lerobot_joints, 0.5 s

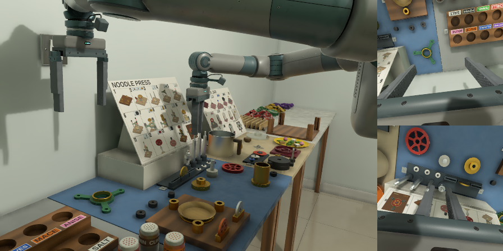R joints 75 40 -79 95 79 -93 49, 639 -239 169, 0 0 -100, -9 100 0, 30. L joints 97 28 -92 66 -85 93 -144, 753 225 312, 0 0 -100, 4 100 0, 128. Torso joints 790. Base. Camera 151 808 449, 44 -87 -22, -89 -46 5
{"right_j1.pos": 75.1, "right_j2.pos": 40.0, "right_j3.pos": -78.6, "right_j4.pos": 94.9, "right_j5.pos": 78.8, "right_j6.pos": -92.6, "right_j7.pos": 48.5, "right_grip.pos": 24, "left_j1.pos": 97.0, "left_j2.pos": 27.7, "left_j3.pos": -92.4, "left_j4.pos": 66.2, "left_j5.pos": -85.0, "left_j6.pos": 92.8, "left_j7.pos": -143.8, "left_grip.pos": 100, "t1.pos": 790.3, "forward.pos": 0.0, "left.pos": 0.0, "turn_left.pos": 0.0}

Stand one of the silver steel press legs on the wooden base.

{"right_j1.pos": 75.8, "right_j2.pos": 41.3, "right_j3.pos": -77.9, "right_j4.pos": 89.7, "right_j5.pos": 79.0, "right_j6.pos": -92.3, "right_j7.pos": 49.2, "right_grip.pos": 24, "left_j1.pos": 97.0, "left_j2.pos": 27.7, "left_j3.pos": -92.4, "left_j4.pos": 66.1, "left_j5.pos": -85.0, "left_j6.pos": 92.9, "left_j7.pos": -143.8, "left_grip.pos": 100, "t1.pos": 790.1, "forward.pos": -0.1, "left.pos": 0.1, "turn_left.pos": 0.0}
